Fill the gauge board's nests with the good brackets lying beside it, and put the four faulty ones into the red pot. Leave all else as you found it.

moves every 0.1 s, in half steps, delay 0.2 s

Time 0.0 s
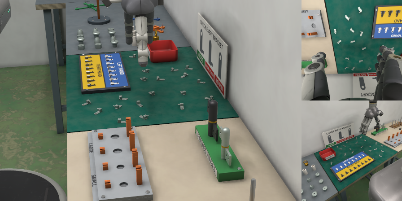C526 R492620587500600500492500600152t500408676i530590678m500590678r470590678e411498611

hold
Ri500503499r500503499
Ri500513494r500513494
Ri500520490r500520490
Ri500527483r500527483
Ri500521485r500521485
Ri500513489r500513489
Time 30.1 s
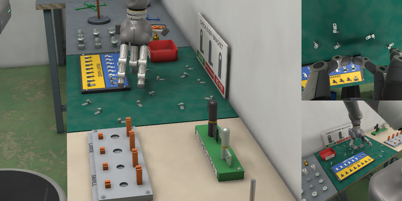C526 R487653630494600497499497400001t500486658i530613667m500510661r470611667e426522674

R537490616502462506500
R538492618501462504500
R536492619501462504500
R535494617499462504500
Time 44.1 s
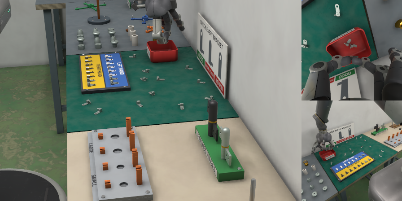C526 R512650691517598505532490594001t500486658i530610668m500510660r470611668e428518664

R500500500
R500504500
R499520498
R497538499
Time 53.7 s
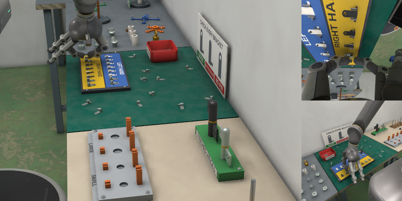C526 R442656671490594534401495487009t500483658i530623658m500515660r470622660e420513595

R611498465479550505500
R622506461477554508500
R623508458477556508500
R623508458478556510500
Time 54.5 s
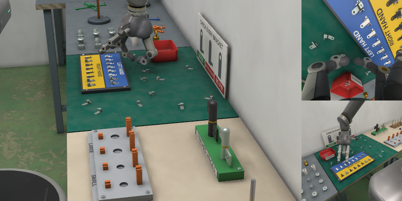C526 R489658654493599510420488559009t500483658i530624657m500515660r470622660e433520613

hold
R500500500499500498500
hold
R499504498
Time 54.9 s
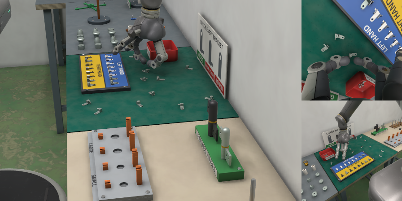C526 R494659653492599507425489566009t500483658i530624657m500515660r470622660e435523615

R498516501
R498528501499500498500
R500524500
R500512500t500504500m500496500r500503497
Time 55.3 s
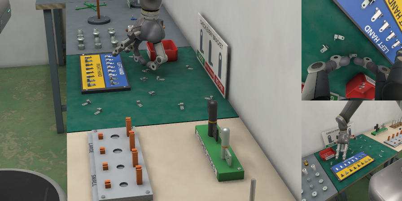C526 R494662653492599507425490566009t500483658i530624657m500515660r470622660e436524615

R500504500t500505500m500495500
hold
Rt500504500m500495500
R500496500t500500499m500498499r500503497
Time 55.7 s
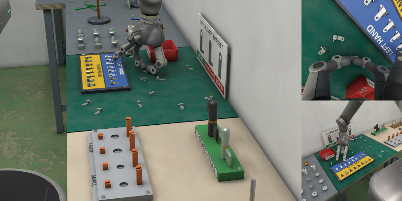C526 R494664653493599507425490566002t500486658i530624657m500512660r470621660e437525615

R500488500t500500499i500495504r500500499
R497480499500504500500t500502499i500493506m500496498r500498501
R488472496500522500500t500502499i500492506r500498501
R478472491500546500500i500492506m500497499
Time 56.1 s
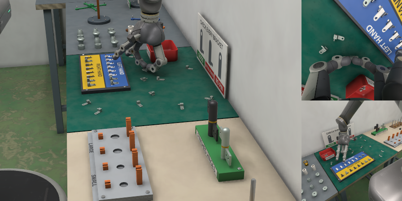C526 R494661652493600507426490566001t500486658i530621660m500511660r470617663e436523615

R466478486498572501500i500493505r500503498
R456488483498588501500r500504497
R454492482497594499500
R453494480498598501500
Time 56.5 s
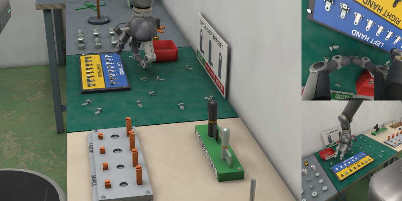C526 R487657650497600509467491594001t500486658i530612667m500510660r470615665e429514617

R454494482498598501500
R454494482496596501500
R454494482497596503500
R454496482499596503500
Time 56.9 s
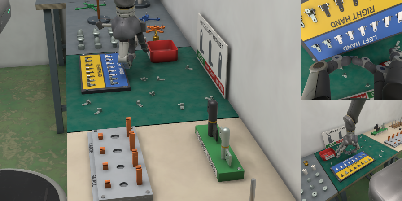C526 R477655646503600506540493591001t500486658i530611667m500510660r470615665e422504625

R454498482499596503500
R456500483497594503500
R464504487499576503500
R473506490498554501500
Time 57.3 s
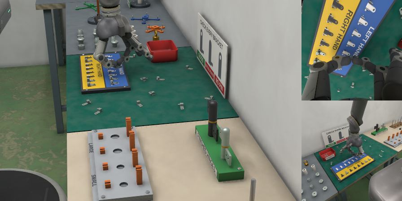C526 R467655642505600502591495541001t500486658i530611667m500510660r470615665e416499635

R487504492498528501500
hold
R500502500500500500500
hold
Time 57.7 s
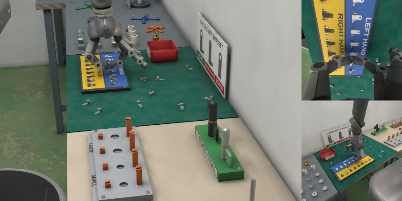C526 R463656640505600500599495516001t500486658i530611667m500510660r470615665e415498638

hold
R501510502500500500500
R501520504500502500500
R501520504
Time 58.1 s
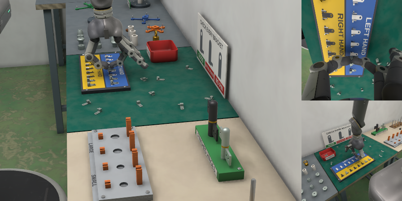C526 R463657640505600501599495516001t500486658i530611667m500510660r470615665e416499638

R500514500
R499508498
R500504500m500498499r500501499
Rt500501500m500499500
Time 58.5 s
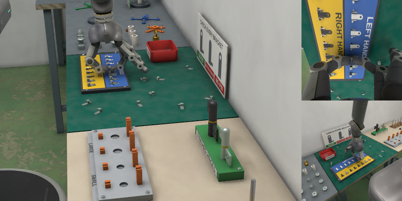C526 R463660640505600500599495515001t500486658i530611667m500510660r470615665e419501639

Rt500499500m500501500r500501500
Rt500497500m500502500
Rt500496500m500504500
Rt500497500i500504497m500504500r500504497
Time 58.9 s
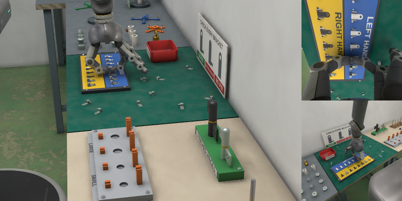C526 R463660641505600500599495515003t500485658i530611667m500511660r470614666e419501639

Ri500509494r500507495
Ri500510492r500507494
R500498500i500507494r500505496
R500488500i500504496r500505496
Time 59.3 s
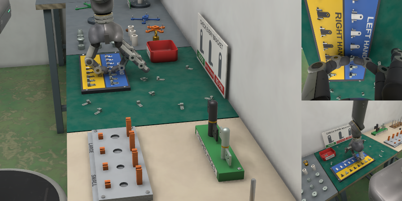C526 R463660641505600500599495515009t500483658i530620661m500515660r470620661e419501639

R501478496500504500500i500503497
R512472473500520500500i500506495
R528474446500538500500i500503497r500502498
R544486418500556500500i500505496
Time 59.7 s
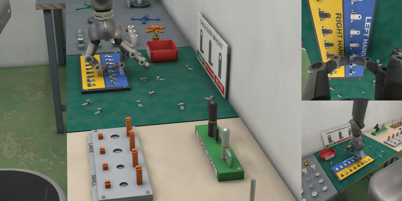C526 R464656638505600500599495509009t500483658i530619662m500515660r470623659e416499638

R554498397500572500500i500504497
R557504388500578500500e537530485
R557506388500578500500
R557508388500578500500
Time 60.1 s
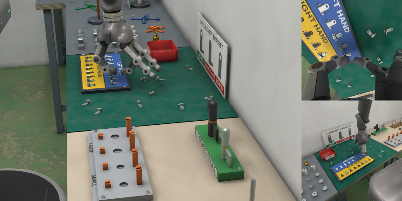C526 R475655617504600498591495459009t500483658i530624657m500515660r470623659e421503634

R554510391499576498500
R544512411497560499500
R532512438497542499500r500503497
R518508471499522498500
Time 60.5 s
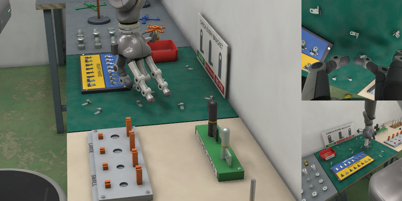C526 R486657594502600496556496417009t500483658i530624658m500515660r470623659e430513630

hold
hold
hold
R500500500
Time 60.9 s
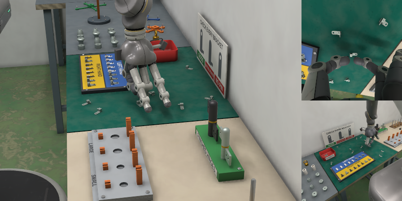C526 R489658590502600496547495412009t500483658i530624658m500515660r470622659e432515629

hold
hold
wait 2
R499516498
R499532498498500501500
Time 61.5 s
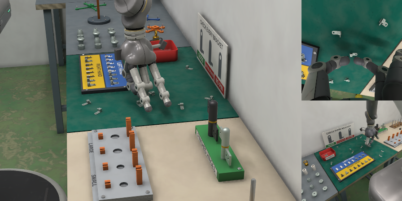C526 R489658590502600496547495412009t500483658i530624658m500515660r470622659e432515629

R499528498
R500512500t500504500m500495500r500502498
R500502500t500505500
Rt500505500m500495500
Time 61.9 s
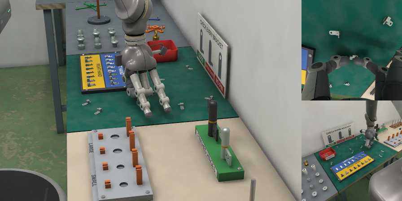C526 R488663590502600495547495412009t500483658i530624658m500515660r470622659e435518629

Rt500504500m500495500
R500498500t500499499m500499499
R500490500t500501498i500499501m500496497r500501499
R499478504i500497503r500499501
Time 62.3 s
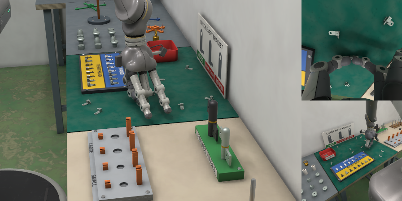C526 R489663590502600495547494412001t500487659i530624658m500511661r470621660e435518629

R503470528500508500500t500503499i500495504r500498502
R512472559500520500500i500495504m500497499r500498502
R519478593497530499500i500496503r500498502
R522484615498536501500i500495503
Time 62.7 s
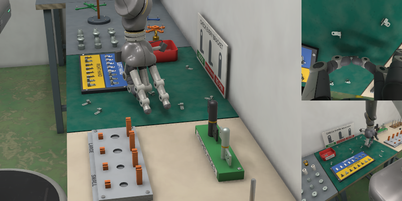C526 R489658594502600495543495410001t500486658i530619662m500510660r470619662e432515634

R523486623498538501500
R523488623498540501500i500495504m500496498r500499500
R525486623497540499500
R524486621498538501500i500497502r500498502
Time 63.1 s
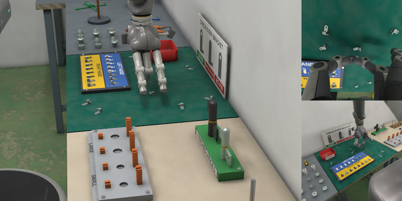C526 R494655619501600493517493402001t500486658i530614665m500510661r470617664e430516656

R525486623498538501500i500499500r500495504
R525488623498540501500
R523490623498540501500i500499500r500499501
R524490621498538501500
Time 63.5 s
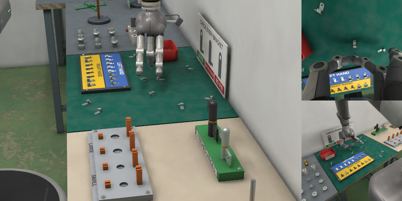C526 R500651646498600491487491401001t500486658i530611668m500510661r470613666e426522675

R524492621500538500500
R523496617500538500500i500501500r500503498
R518502595498530501500
R512504568500522500500
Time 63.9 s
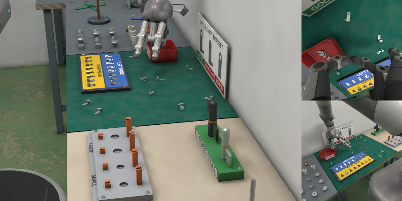C526 R505649673495599491458490410001t500486658i530609668m500510661r470614666e424531688

R507502533
R503500509
R499500498500500500500
R501500497
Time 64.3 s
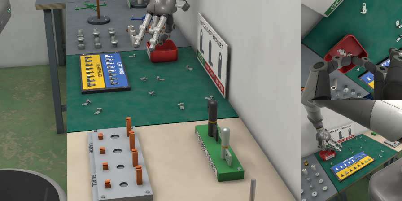C526 R507650686494599491446489417001t500486658i530611668m500510661r470615665e423536691

hold
R499504498502500499500
R499520498
R499536498501500497500
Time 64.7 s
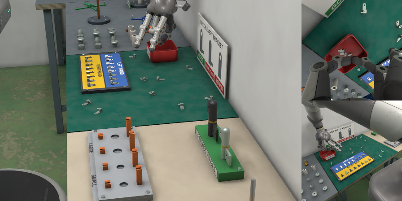C526 R507650685494599491446489417001t500486658i530611668m500510661r470615665e424536691

R500542500
R500538500
R500528500
R500520500t500501499m500497499r500501499
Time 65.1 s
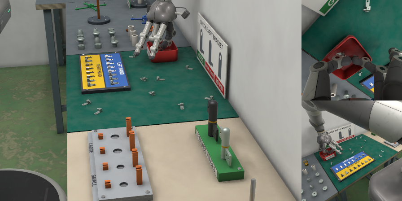C526 R507658685495600492445490417001t500486658i530611668m500510661r470615665e425540692

Rm500499500
Rt500499500m500501500r500501500
Rt500497500m500502500
hold
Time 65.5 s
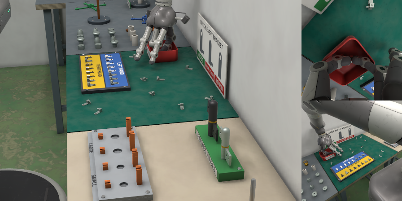C526 R507661685495600492446490417001t500486658i530611668m500511661r470613666e426542692

Rt500498500m500502500
R500498500r500499501
R500488500
R500474500t500501500i500506496r500504497
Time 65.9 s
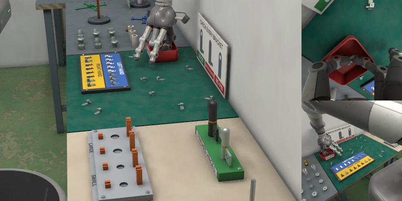C526 R507661685495600492445490417006t500484658i530611668m500513661r470615665e426542692

R500452500i500510493m500500499r500507494
R501438497500498500500t500499500i500510492m500502499r500508493
R513450483496494495500i500507494r500506495
R530474463492490488500i500504496r500504496
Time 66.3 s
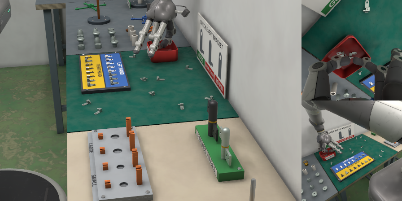C526 R507651685495600492446491416006t500484658i530620661m500513660r470620661e424536691

R547500444489484480500r500502498
R558516430487480475500
R560526423486478471500r500505496
R559530425488478470500r500505496
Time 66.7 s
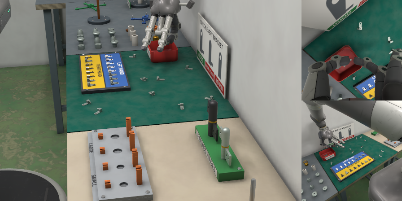C526 R517650674510598485455491411009t500483658i530620661m500515660r470621661e424535690

R549536439490482476500r500503497
R536538456494486481500
R518526477496492489500r500501499
R504508492r500504497
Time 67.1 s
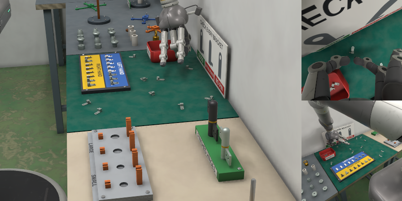C526 R528657660529594480466491406009t500483658i530620661m500515660r470622659e427537687

hold
Rr500501498
hold
hold
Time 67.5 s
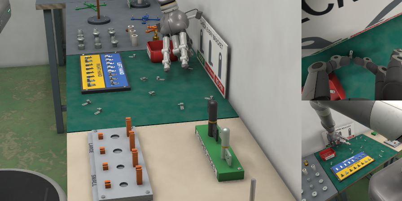C526 R529658659531593480467491406009t500483658i530620661m500515660r470625657e427538687

R500516500r500501500
R500532500r500500501
R500528500499502498500r500500501
R500514500t500504500m500496500
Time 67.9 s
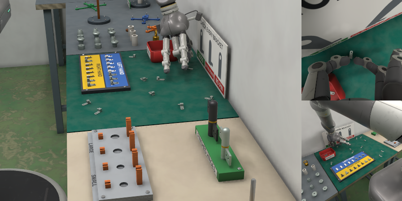C526 R529662659531593480466491406009t500483658i530620661m500515660r470626656e428540688

Rt500505500m500495500
Rm500495500
Rt500499500m500499500
Rt500500499i500503497m500497498r500499500
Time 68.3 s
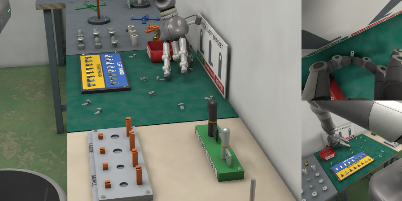C526 R529663659532593479466491407003t500486658i530620661m500513661r470623658e429541688

Ri500501499r500497502
R500500500t500502499i500499500m500496498r500497503
R500490500i500499500r500499501
R496476501
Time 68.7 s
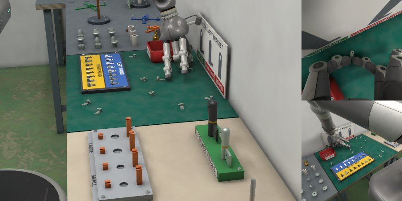C526 R529663659531593479466491407003t500485658i530617664m500512660r470617664e429541688

R473458507498496501500
R443452513498490501500
R412460521500486500500i500505497r500499501
R392474524501486502500
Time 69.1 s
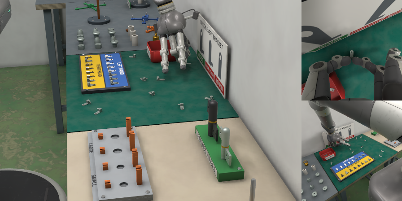C526 R523656661532593480469490405003t500485658i530612667m500511660r470618663e423532689

R384484526499484503500
R382486527498484501500i500499500
R381490528498484501500i500497502
R381492528499484503500i500496503
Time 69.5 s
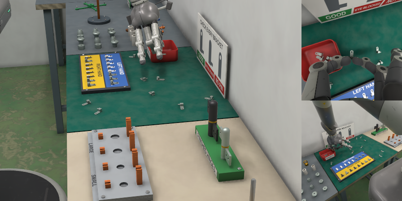C526 R498651667535592484481490402003t500485658i530615665m500511660r470617664e408515689

R382496527499484503500
R384500526499484503500
R382502527498484501500
R382504527500484500500
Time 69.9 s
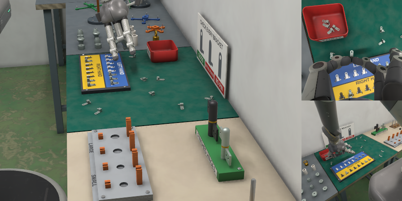C526 R472650673536593488494489401003t500485658i530612667m500511660r470617664e393503688

R382510527501484502500
R390514525499484503500
R410522520498486501500
R434528516500490500500
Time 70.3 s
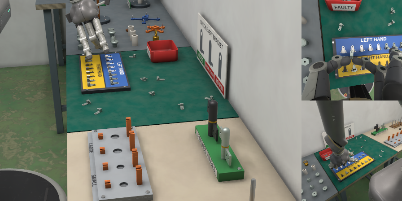C526 R447652679537592492506489401003t500485658i530612667m500511660r470617664e381497686

R467520507501496502500
hold
R500500500
hold
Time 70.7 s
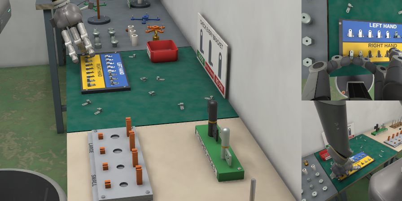C526 R437656681538592494511489401003t500485658i530612667m500511660r470617664e380498687

hold
R500500500
hold
R501500502
hold
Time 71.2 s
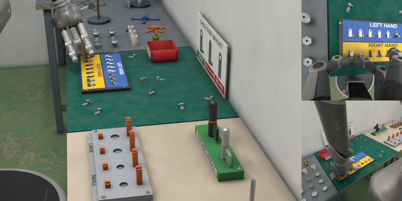C526 R438656682537593494511489401003t500485658i530612667m500511660r470617664e380498687

R500500500
hold
hold
R499512498502494499500
R497524497503490501500
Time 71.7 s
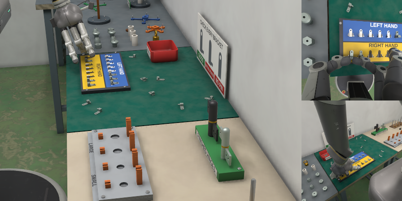C526 R438656682537593494511489401003t500485658i530612667m500511660r470617664e380498687

R499522496
R498514501
R499508503
R500504500
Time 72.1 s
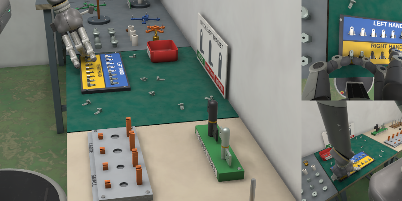C526 R437660681537593496515490402003t500485658i530612667m500511660r470617664e388500686

hold
Rt500501499m500498499
Rt500501500m500499500
Rt500499500m500501500
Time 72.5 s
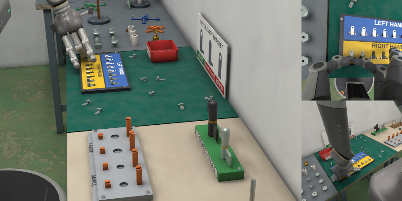C526 R437660682537593496515490402003t500486658i530612667m500512660r470617664e389500686

Rt500497500m500502500
Rm500503500
Ri500501499r500501500
hold
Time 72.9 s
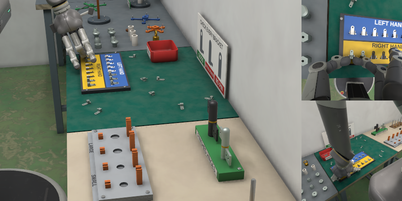C526 R437661681537593496515490402006t500484657i530612667m500513660r470617664e389500686

R500488500
R504478501
R524472502499506504500i500506496r500504496
R549474509499514511500i500509494r500506495
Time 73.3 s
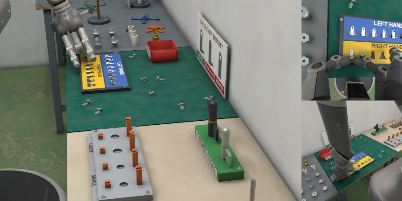C526 R437658681537593496515490402009t500483657i530612667m500515660r470616664e386498685

R575486515498520518500i500509493r500505496
R595498519497526522500i500505495r500508493e522544547
R604504520499528523500i500504496e549556545
R604506515499528523500i500504496e565562535
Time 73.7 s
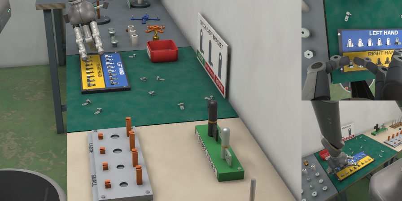C526 R452655684525597491501490400009t500483657i530621660m500515660r470621660e386503690

R602508514502528525500e577568522
R598510515504528524500e584570512
R580512513504522518500
R556512509504516511500
